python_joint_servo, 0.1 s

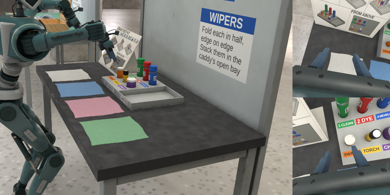R joints 105 28 -100 102 -102 78 -104, 523 -78 1014, 44 0 -90, 1 -100 0, 56. L joints 130 60 -104 130 -90 83 -111, 415 220 1106, 50 1 -86, 0 -100 -1, 66. Torso joints 376. Base. Camera -175 -1918 1500, 43 84 -35, 90 -44 5
right.servo_j([1.841, 0.492, -1.740, 1.786, -1.784, 1.355, -1.818])
right.gripper.move(0.056)
left.servo_j([2.268, 1.054, -1.816, 2.270, -1.571, 1.449, -1.936])
left.gripper.move(0.066)
torso.move(0.376)
base.move(0.000, 0.000, 0.000)

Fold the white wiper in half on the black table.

right.servo_j([1.841, 0.414, -1.695, 1.618, -1.612, 1.430, -1.940])
